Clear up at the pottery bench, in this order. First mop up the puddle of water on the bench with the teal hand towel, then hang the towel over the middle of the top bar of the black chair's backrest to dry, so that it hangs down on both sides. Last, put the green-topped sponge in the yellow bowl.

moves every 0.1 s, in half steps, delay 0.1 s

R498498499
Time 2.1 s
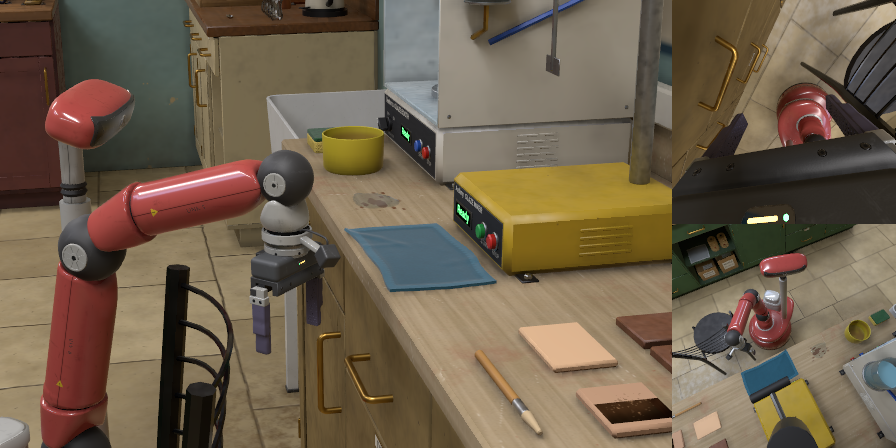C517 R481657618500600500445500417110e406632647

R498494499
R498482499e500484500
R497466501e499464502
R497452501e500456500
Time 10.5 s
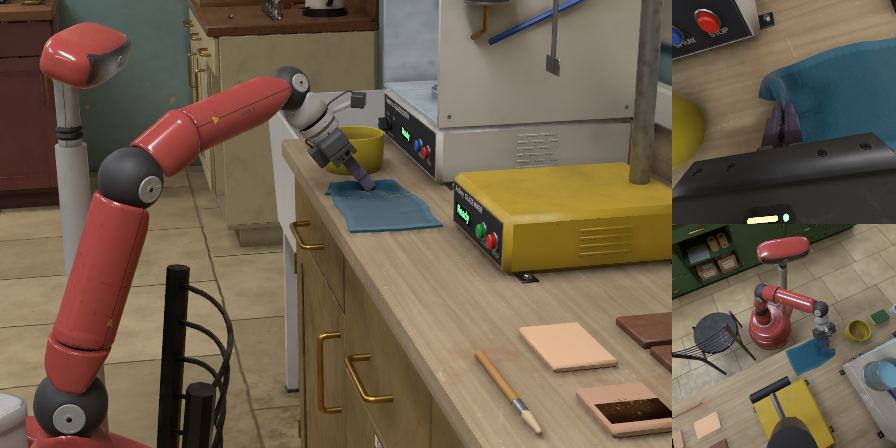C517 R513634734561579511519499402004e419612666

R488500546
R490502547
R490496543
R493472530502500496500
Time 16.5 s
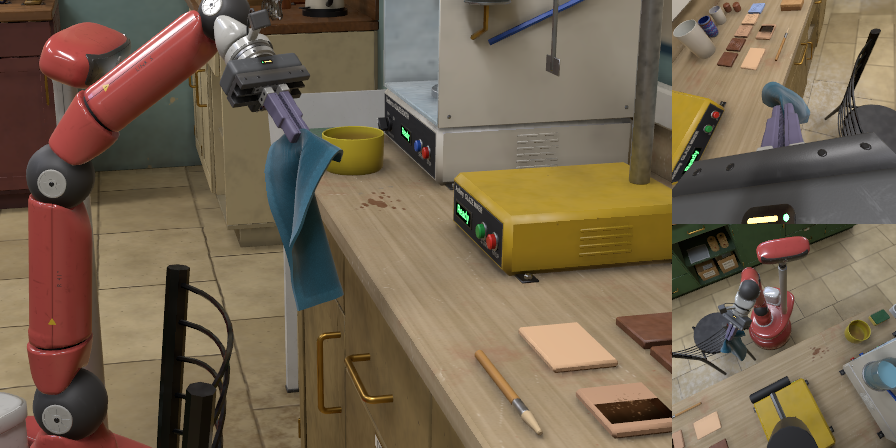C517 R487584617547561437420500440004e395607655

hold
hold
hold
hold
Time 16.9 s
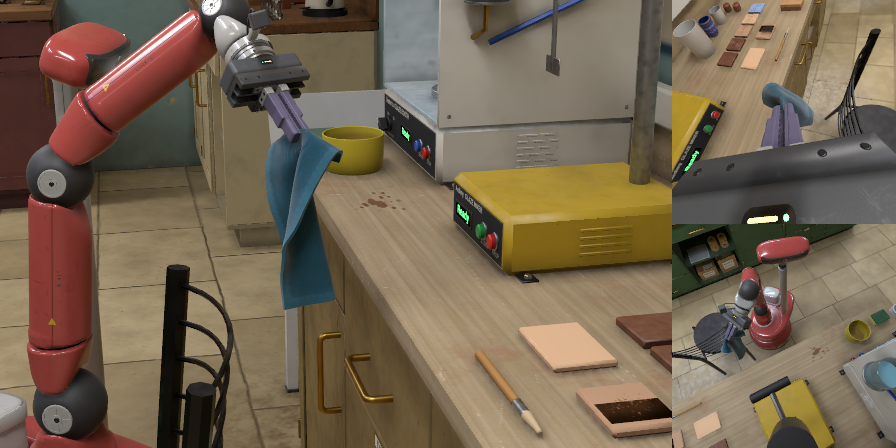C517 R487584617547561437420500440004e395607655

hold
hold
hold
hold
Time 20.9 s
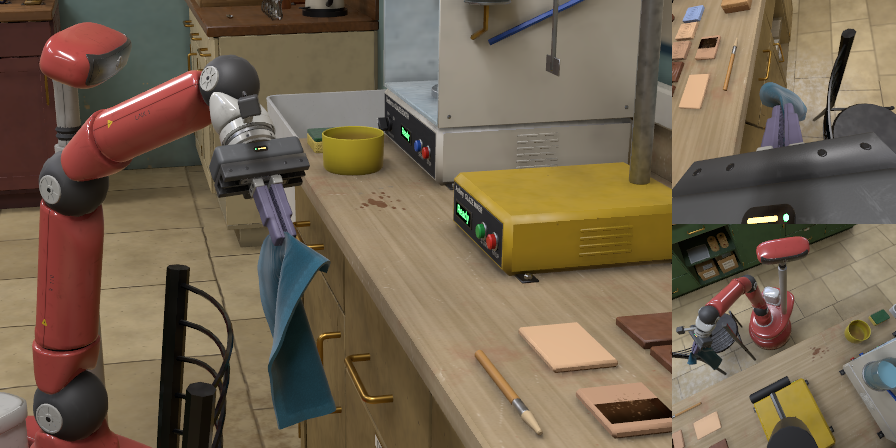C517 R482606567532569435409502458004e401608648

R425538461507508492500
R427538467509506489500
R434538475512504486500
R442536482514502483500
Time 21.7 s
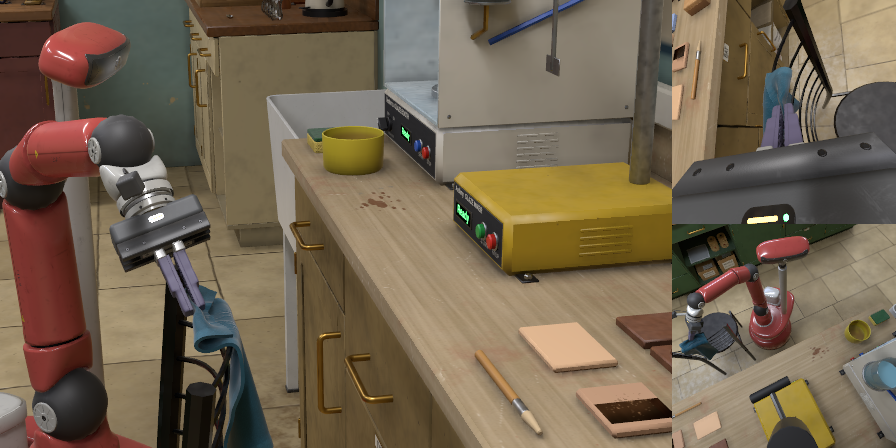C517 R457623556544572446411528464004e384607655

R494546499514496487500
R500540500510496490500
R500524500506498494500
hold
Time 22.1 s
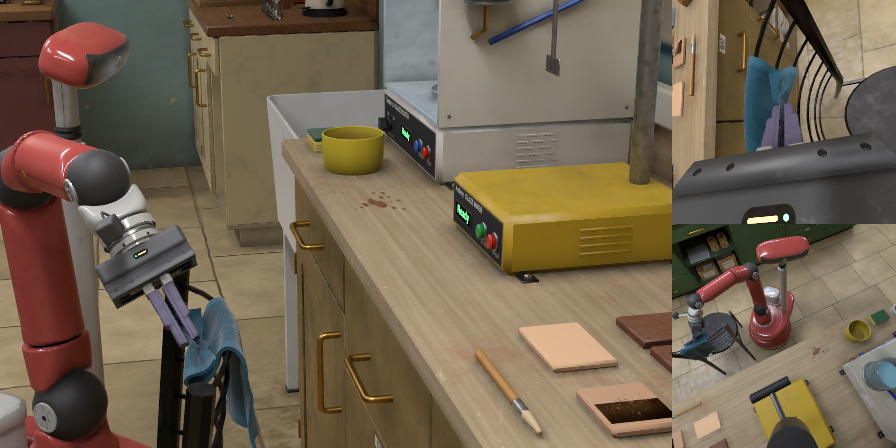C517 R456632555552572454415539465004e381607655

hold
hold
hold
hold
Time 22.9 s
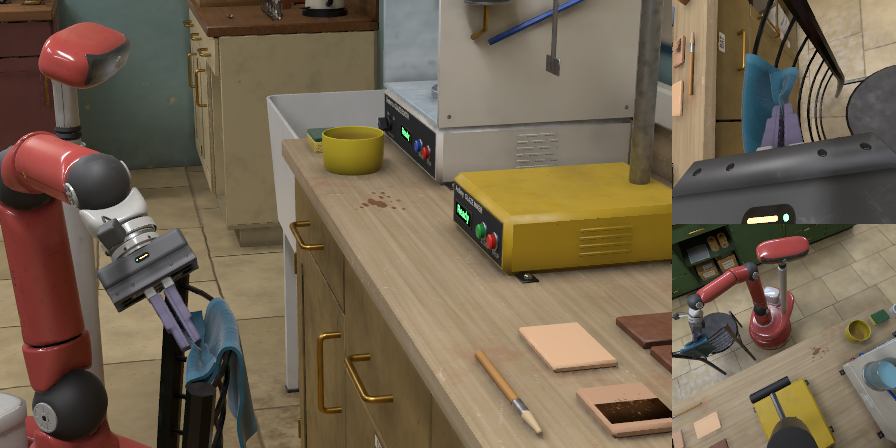C517 R456633556552572454415539465004e381607655

hold
hold
hold
hold
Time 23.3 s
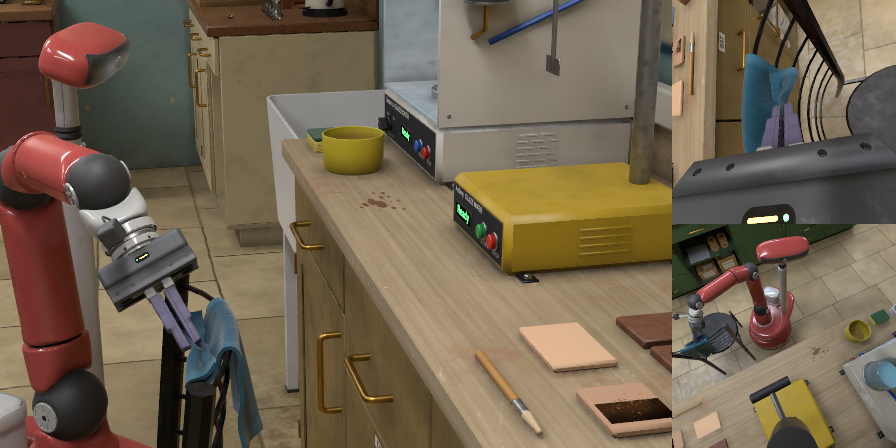C517 R456633556552572454415539465004e381607655

hold
hold
hold
hold
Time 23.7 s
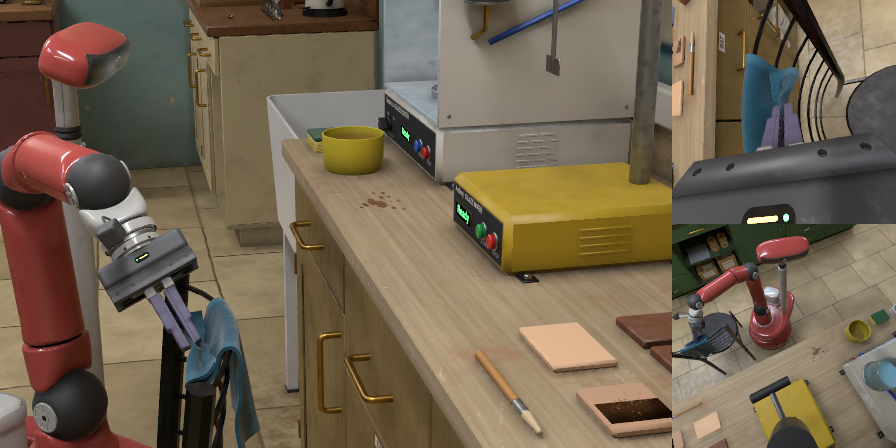C517 R456633556552572454415539465004e381607655

hold
hold
hold
hold
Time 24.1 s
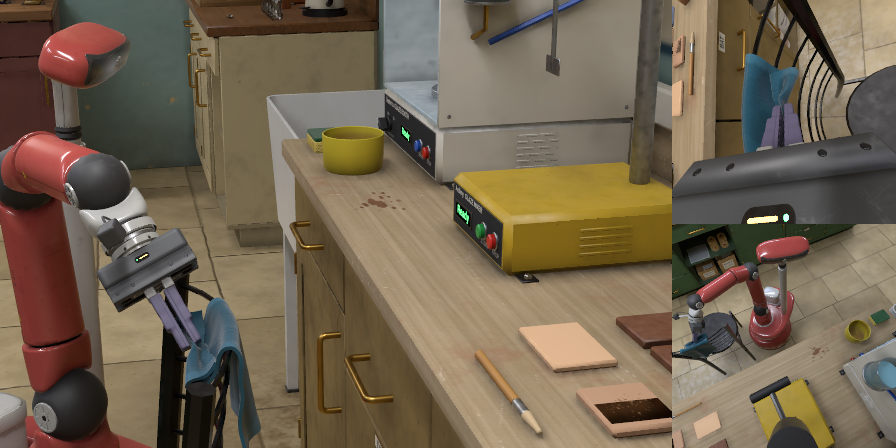C517 R456633556552572454415539465004e381607655

hold
hold
hold
hold
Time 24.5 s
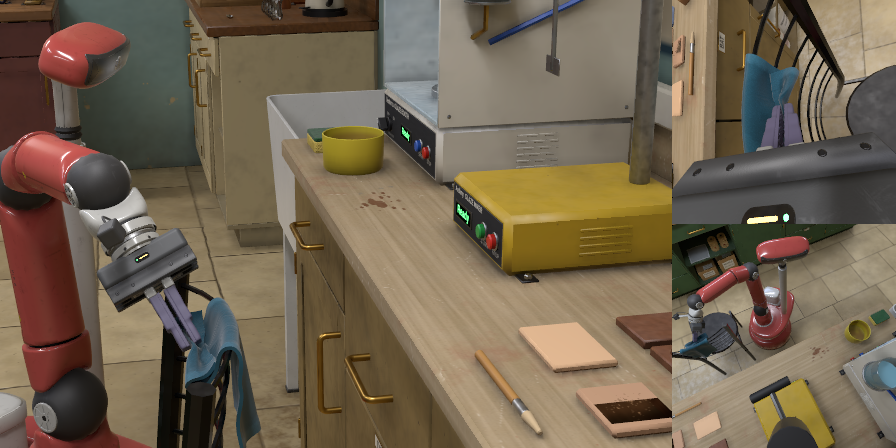C517 R456633556552572454415539465004e381607655

hold
hold
hold
hold
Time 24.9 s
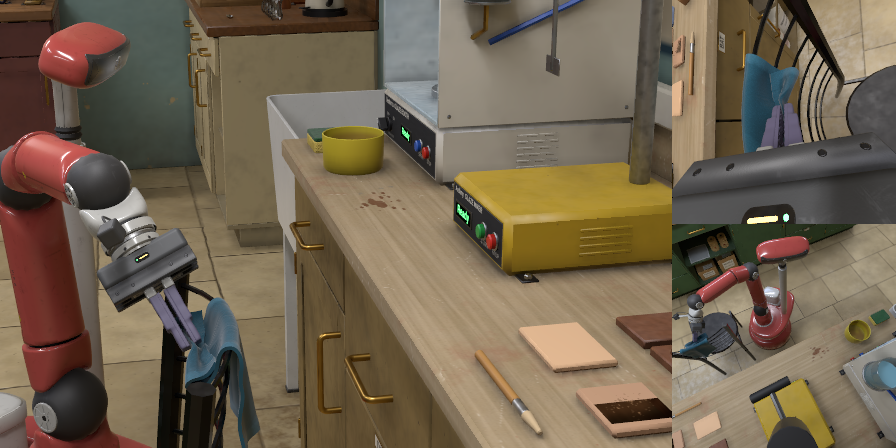C517 R456633556552572454415539465004e381607655

R497500501501500498530
hold
hold
hold
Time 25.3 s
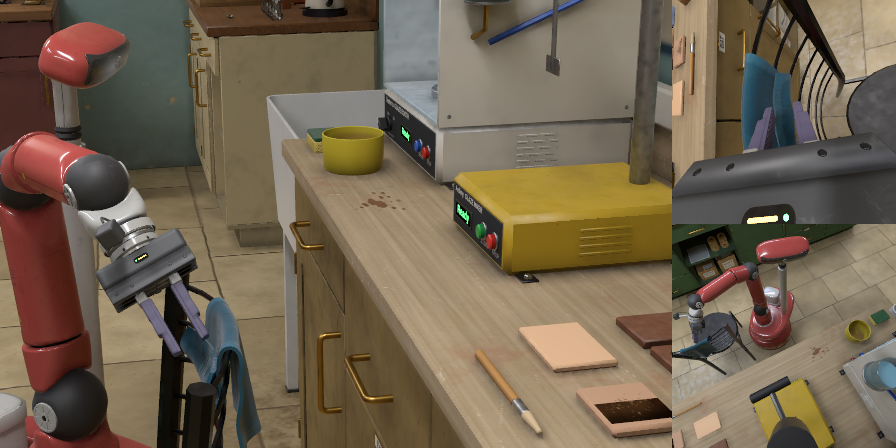C517 R456633556552572454415540465033e381607655

hold
hold
hold
hold
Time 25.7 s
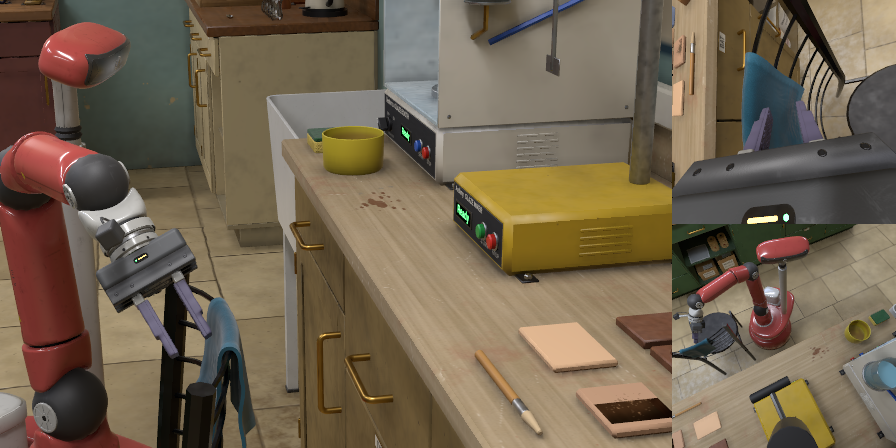C517 R456633556552572454415540465034e381607655

hold
hold
hold
hold
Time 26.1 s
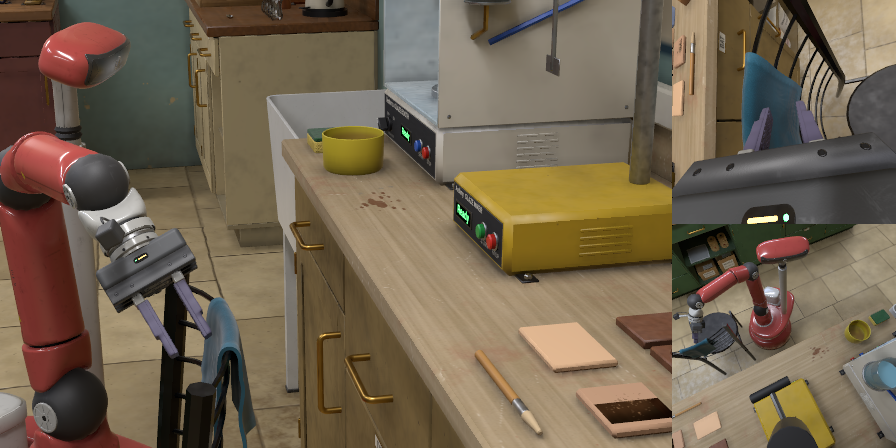C517 R456633556552572454415540465034e381607655

hold
hold
hold
hold
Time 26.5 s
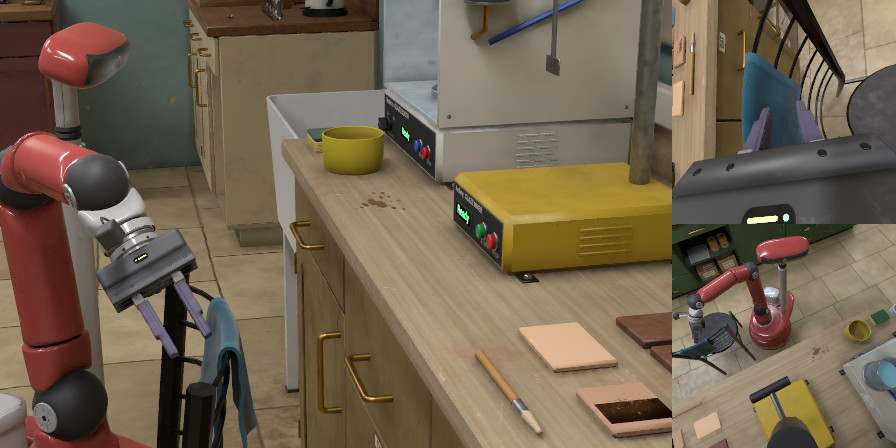C517 R456633556552572454415540465034e381607655

hold
hold
hold
hold
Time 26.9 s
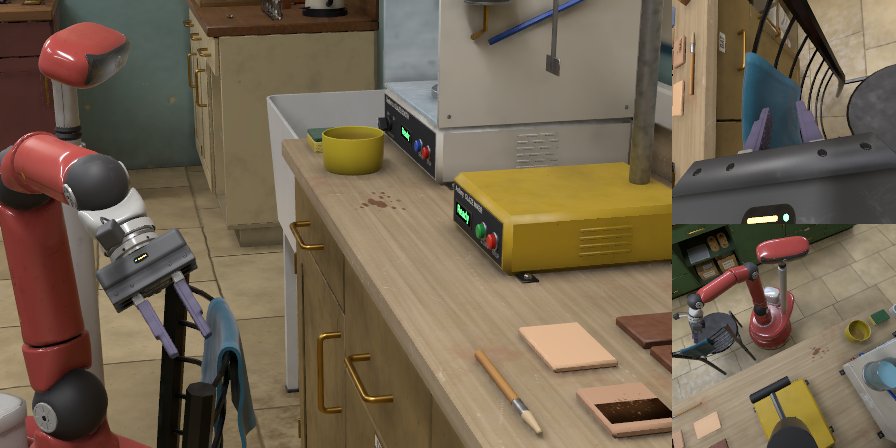C517 R456633556552572454415540465034e381607655

hold
hold
hold
hold
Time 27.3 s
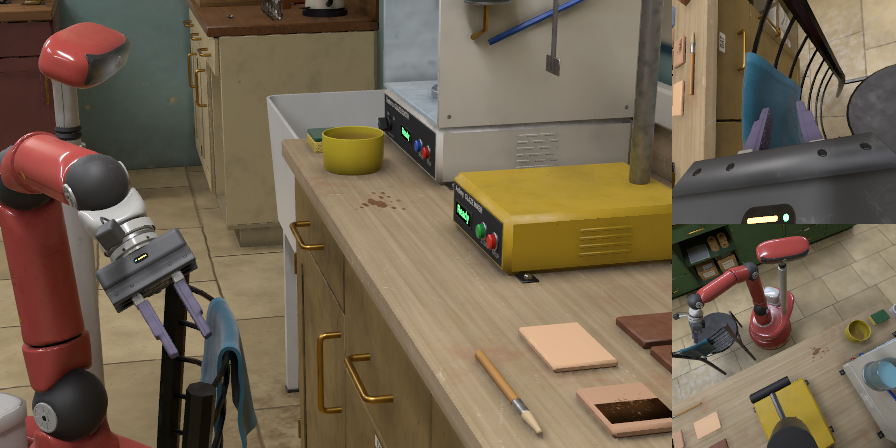C517 R456633556552572454415540465034e381607655

hold
R484472505494498506500
R470442513488496509504
R475422525480492512500
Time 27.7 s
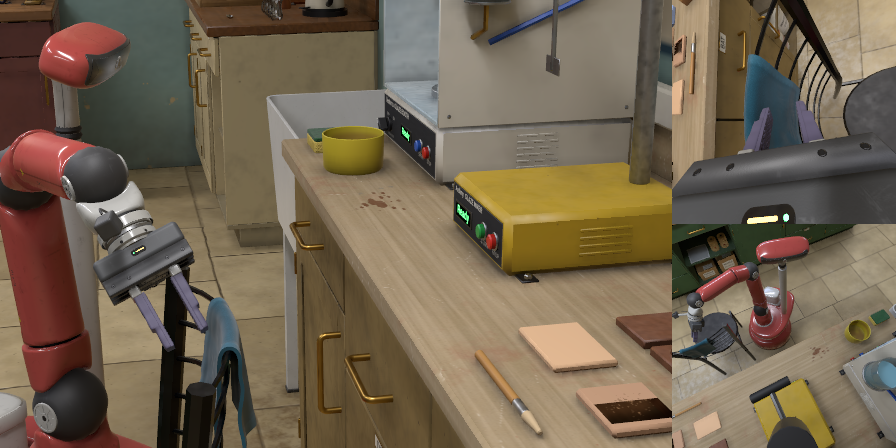C517 R454629556551572453414536464034e381607656

R490416538472488514508
R510416551469488515500
R525422562472486514515
R539440574480484512500
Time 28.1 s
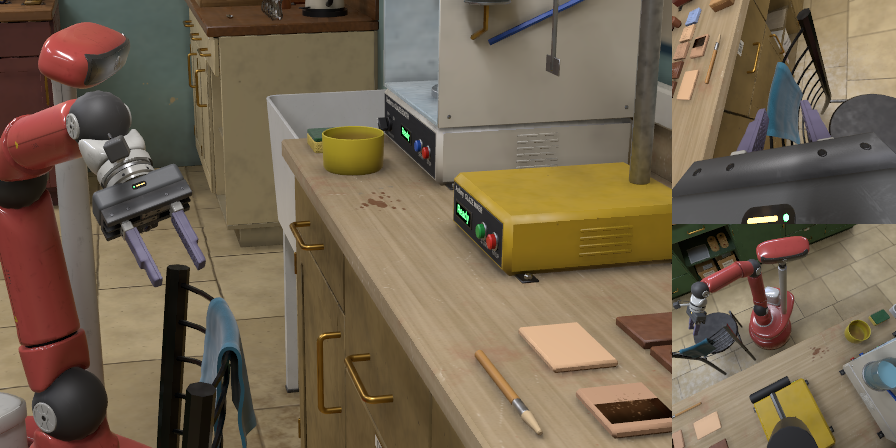C517 R453611566548566443415519451052e376608660

R548460586487484511517
R554476592494482511500
R558484594497482510516
R557490595498482508500
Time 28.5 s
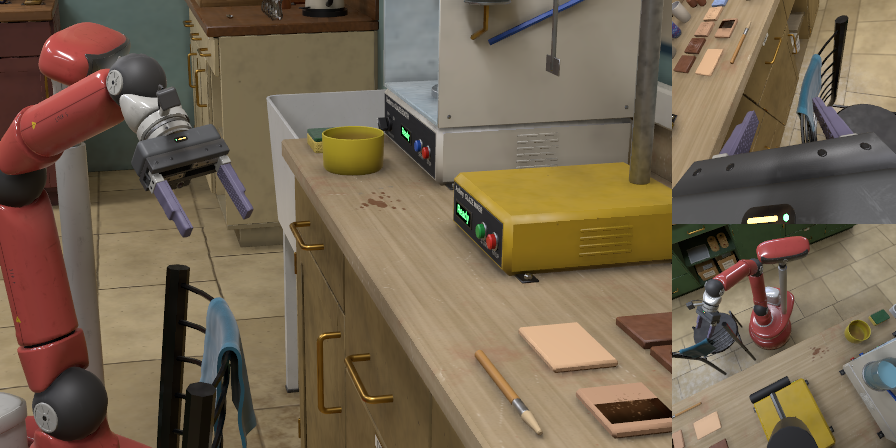C517 R464603585550565443421507439083e375609663

R553492598499480506510
R545492600500478504500
R541494605501476503506
R532496607499474502500
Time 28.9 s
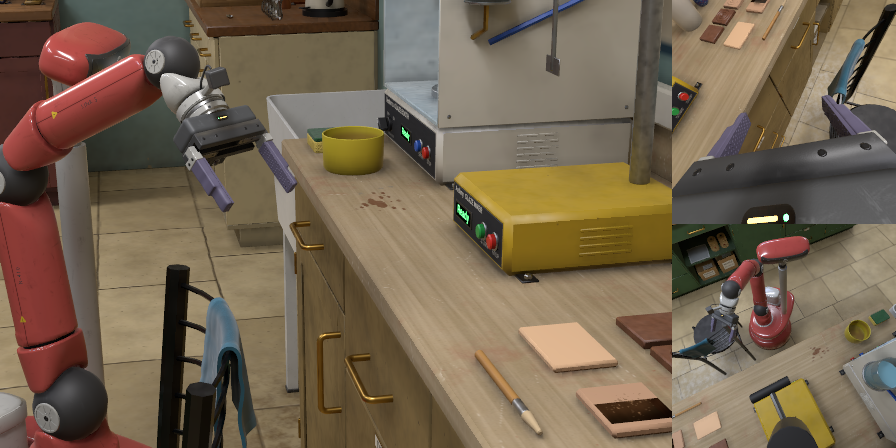C517 R475601607555567450431502428106e375609663

R526498601498474499500
R514498562500482500500e487502495
R503498520e493500480
Re494500474
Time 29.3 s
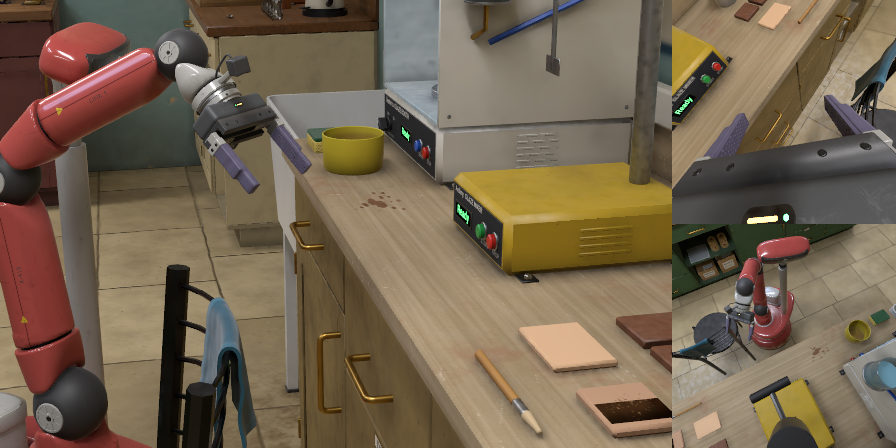C517 R480601624561567458443501418106e372609664

R499500497e494500474
Re494500474
Re497500473
Re497502473
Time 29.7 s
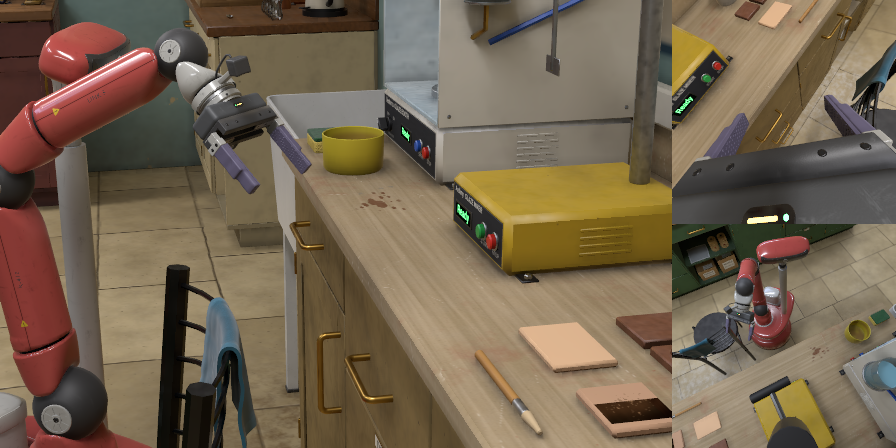C517 R480601624561567458443502418106e371609658

Re497502473
Re498500474
R501500510499498497500e496502477
R508502552499486497500e491504484
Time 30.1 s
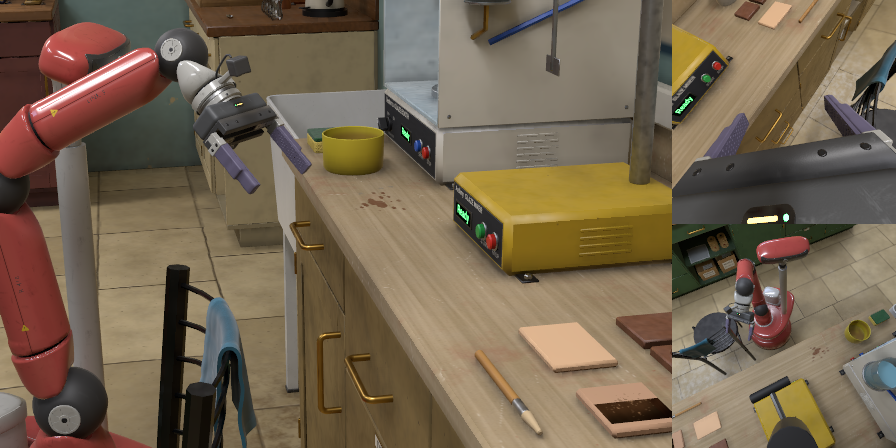C517 R480601624562567459443502418106e371609652

R512500594499474497500
R511500613498468495500
R507504616498468495500
R505504615498468495500
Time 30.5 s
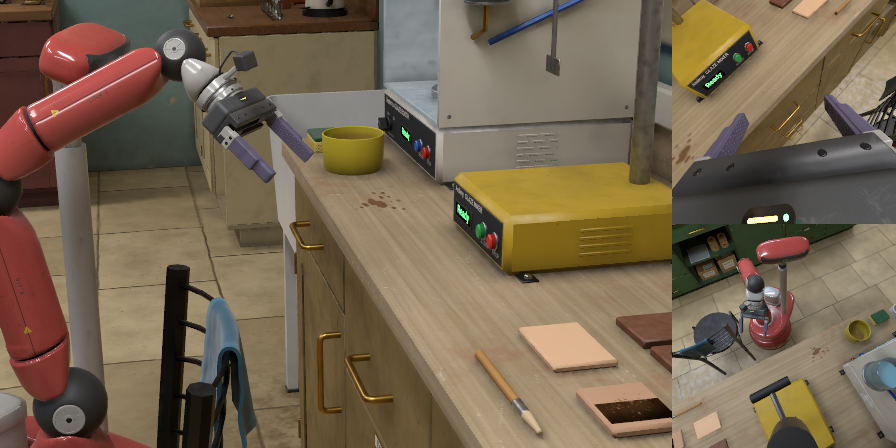C517 R482601645570564470459502409106e369610650

R505502615499466493500
R505504615499466493500
R505504615499466493500e508498490
R507504616499466493500e514496492
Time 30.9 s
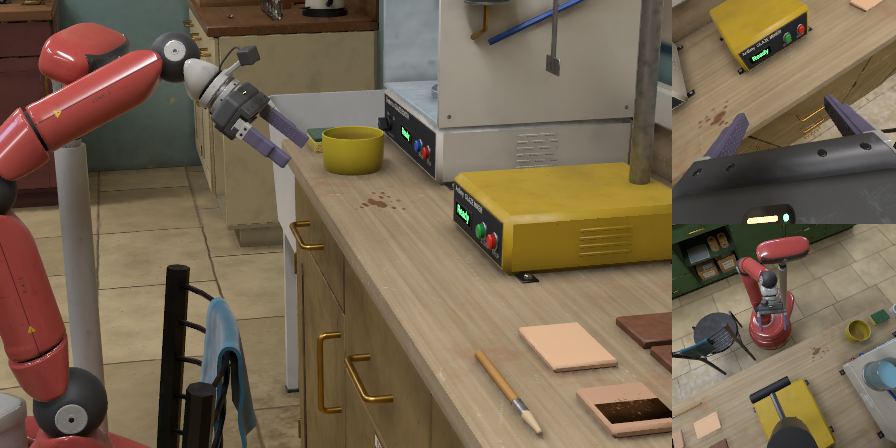C517 R483602670579560488483502401106e367610649

R505504615501466494500e520496493
R505504615501466494500e530494487
R505504615499466493500e540492481
R505504615499466493500e546492487
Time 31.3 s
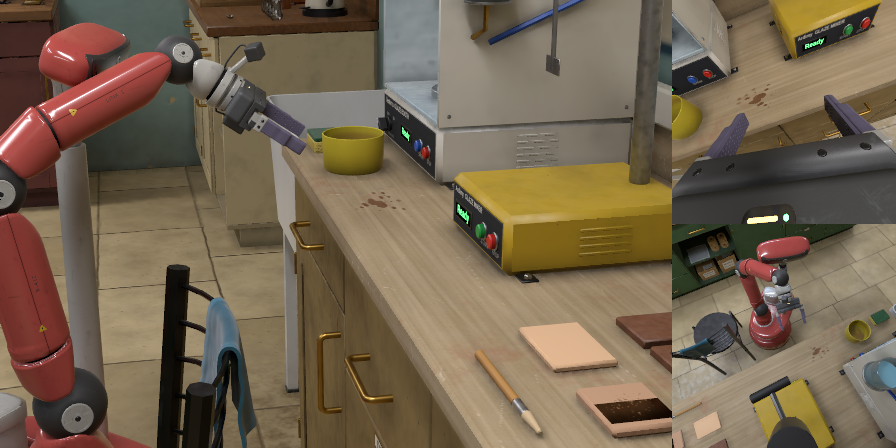C517 R485603696582557508508502400106e371609647

R505506615502466492500e543494501
R505506615502466492500
R505504615502466492500
R505504615502464492500
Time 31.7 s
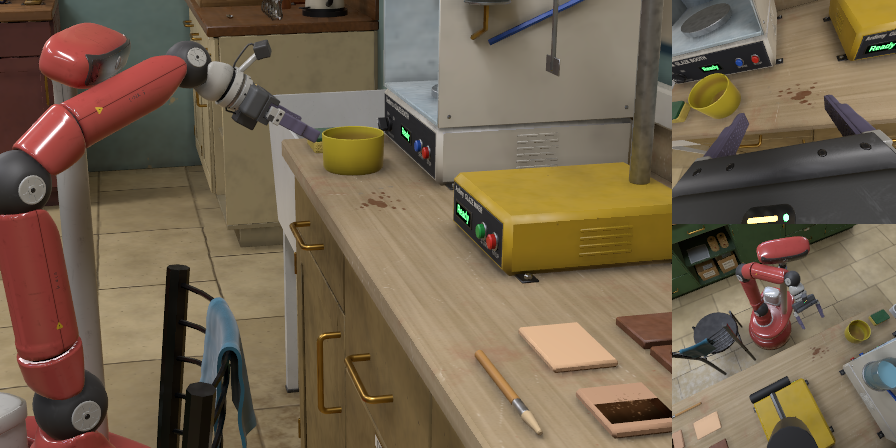C517 R486605721580552529533501406106e381608647

R503506614502464492500
R503506614503464490500
R505506615505464491500
R506506613505464491500
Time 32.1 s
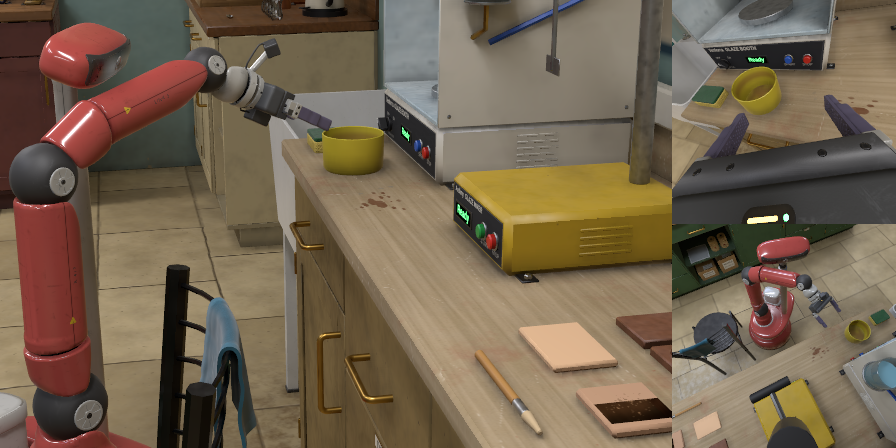C517 R487606747573547550557499418106e389607654

R506508613505464491500
R504508612505464491500
R504508612505464491500
R503508611504466493500
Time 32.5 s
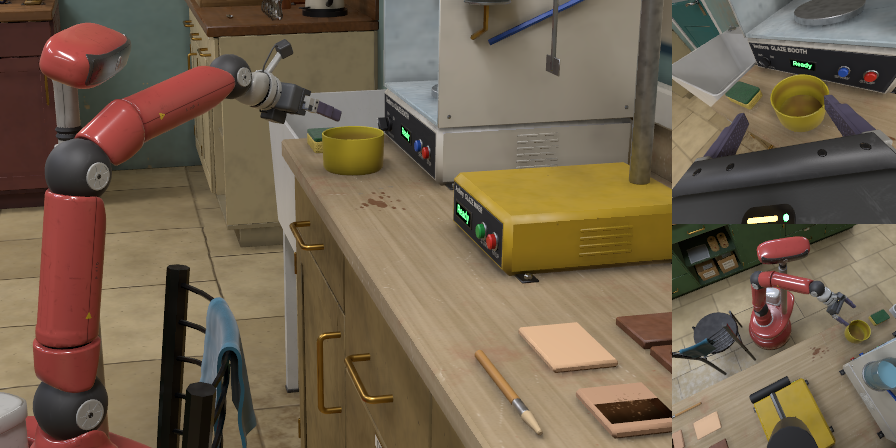C517 R488608772559541569577497436106e399608664

R504512609501468494500
R504520609500470496500
R506526606498472499500
R504530605497474501500
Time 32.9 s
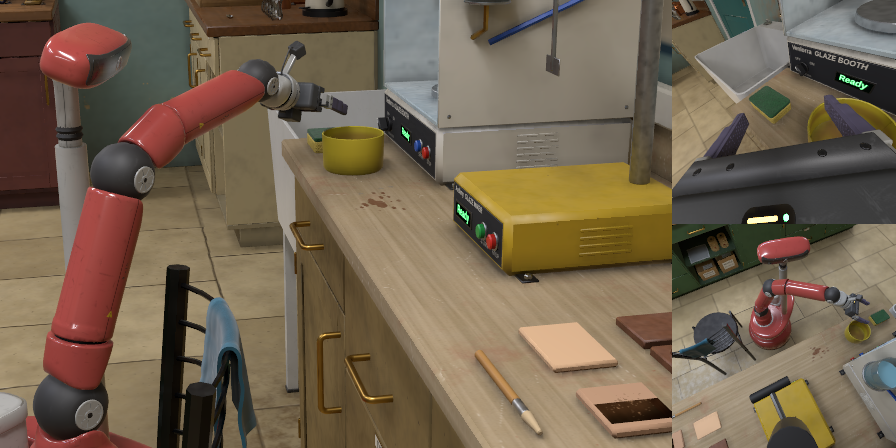C517 R489612797543539581589495456106e413613678

R505532599496476503500
R503528582496482503500
R502520558497488501500
R498506529498492499500
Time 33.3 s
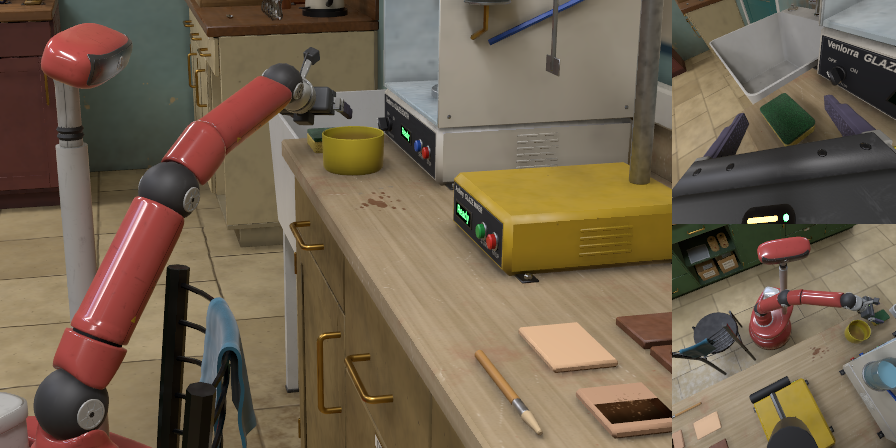C517 R490619817529543586595495470106e428625697

R499500506
hold
hold
hold
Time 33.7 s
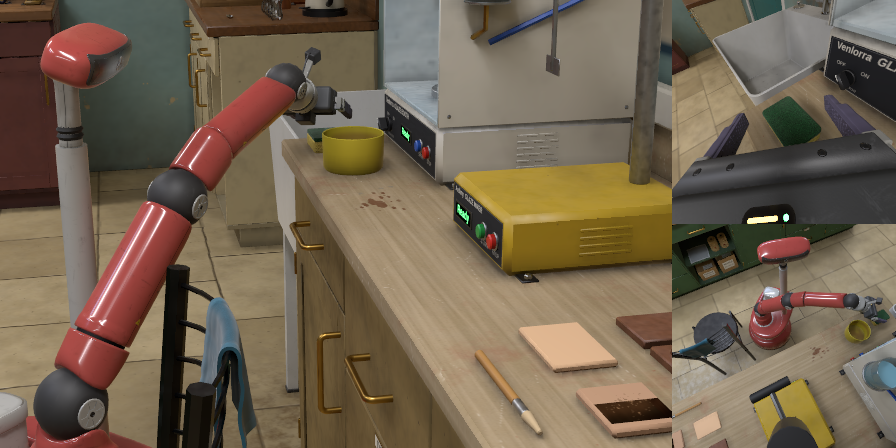C517 R490619819527543586596494473106e430630702

hold
hold
R498500495
hold
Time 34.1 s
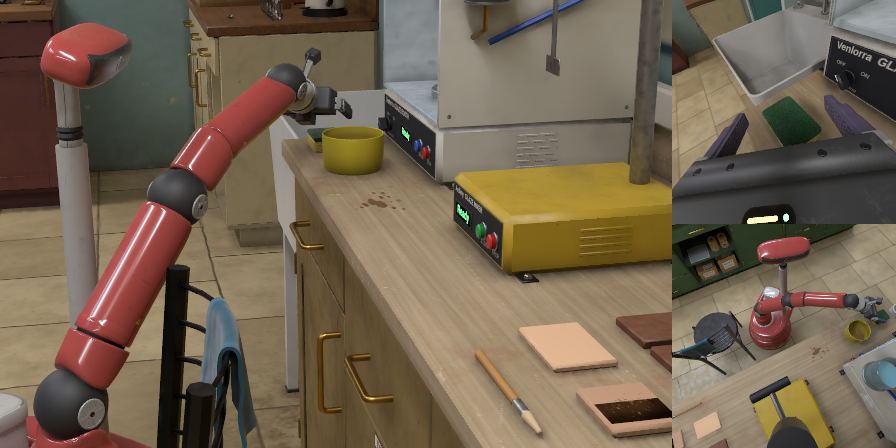C517 R490619819527543586596494473106e430630702

hold
hold
R504518509497504501500
R510536519493508501500
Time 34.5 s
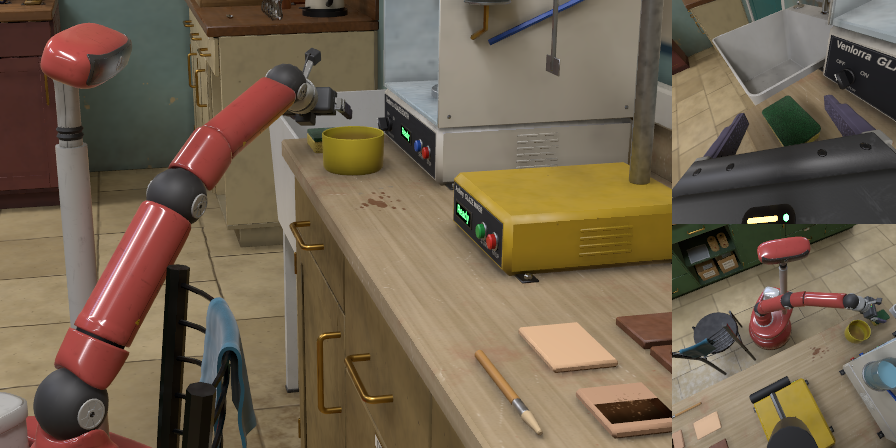C517 R490620819527543586596494472106e430629701

R511548522488508500500
R508546514487506502500
R505540507487504502500
R501532503490506501485
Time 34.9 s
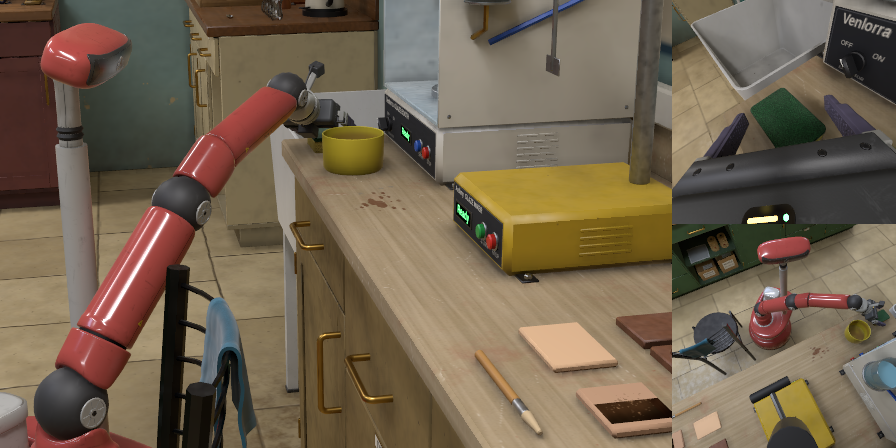C517 R492630824531551580594493468106e431635708

R499518497496518500500
R497504494498530499500
R497500494501536498500
R498502495503538499500
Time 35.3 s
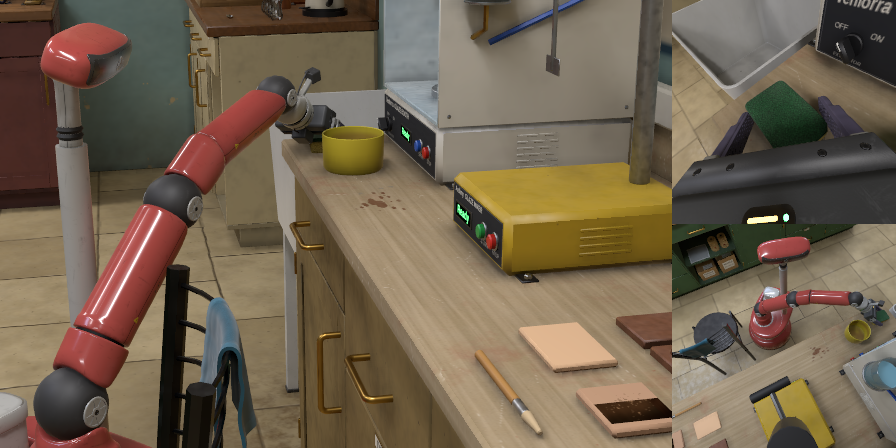C517 R492633824543554573588492454091e427634710

R499500493504538497500
R498498495505538496500
R498498495505538496500
R498500495505532496516
